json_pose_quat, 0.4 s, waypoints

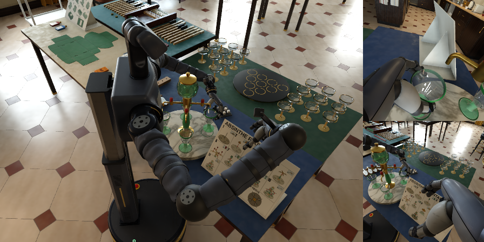R 430 -281 521, -42 27 -87, 54 84 0, 80, tips 15 -1 125, 24 94 125, 6 94 125, -10 41 66, -22 39 59. L 411 226 149, -45 -62 -64, -81 59 0, 55, tips 15 -10 124, 24 -82 126, 6 -79 125, -10 -42 56, -22 -42 51. Base. Camera 129 -869 1193, 7 71 -70, 100 -8 2
{"right": {"position": [0.430, -0.281, 0.521], "rotation": [0.248, -0.272, -0.927, -0.073], "gripper": 0.080, "thumb": [0.015, -0.001, 0.125], "index": [0.024, 0.094, 0.125], "middle": [0.006, 0.094, 0.125], "ring": [-0.010, 0.041, 0.066], "little": [-0.022, 0.039, 0.059]}, "left": {"position": [0.411, 0.226, 0.149], "rotation": [0.378, 0.409, -0.808, 0.192], "gripper": 0.055, "thumb": [0.015, -0.010, 0.124], "index": [0.024, -0.082, 0.126], "middle": [0.006, -0.079, 0.125], "ring": [-0.010, -0.042, 0.056], "little": [-0.022, -0.042, 0.051]}, "base": [0.000, 0.000, 0.000]}

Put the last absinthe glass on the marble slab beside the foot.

{"right": {"position": [0.430, -0.281, 0.522], "gripper": 0.081, "index": [0.024, 0.095, 0.125], "ring": [-0.010, 0.041, 0.065], "little": [-0.021, 0.039, 0.060]}, "left": {"position": [0.402, 0.215, 0.143], "rotation": [0.379, 0.408, -0.808, 0.193], "gripper": 0.040, "thumb": [0.016, -0.020, 0.124], "index": [0.024, -0.077, 0.125], "middle": [0.007, -0.072, 0.124], "little": [-0.021, -0.041, 0.052]}}
